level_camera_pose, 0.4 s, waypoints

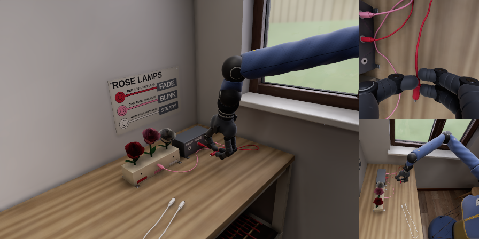R 127 501 862, -14 97 19, 68 23 -70, 0, tips 0 -13 158, 15 7 159, -15 12 161. Base. Camera 583, -2 37 93, 100 6 0
R532625465486597519568523430000t500500500i500500500m500500500 B500500500

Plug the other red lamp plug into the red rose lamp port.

R510625453481596519515522404000t500505497i500498499m500494497 B500501500
